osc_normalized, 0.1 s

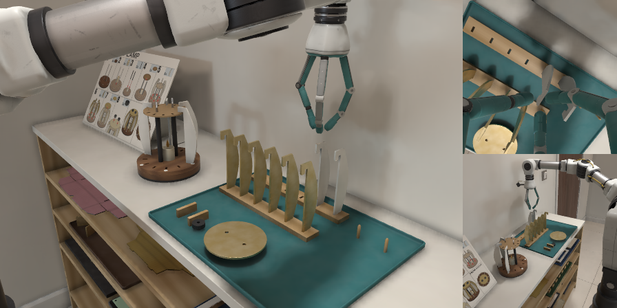R 670 -241 205, 0 1 -100, 9 -100 -1, 17, tips 0 -15 199, 13 7 199, -13 8 199. Base. Camera 59 -778 478, 54 75 -39, 81 -58 -1

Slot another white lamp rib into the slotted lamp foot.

[-0.003, -0.002, -0.019, -0.007, 0.001, -0.004, 0.81, 0.000, 0.000, 0.000, 0.000, 0.000, 0.000, 0.000, 0.000, 0.000, 0.000, 0.000, 0.000]
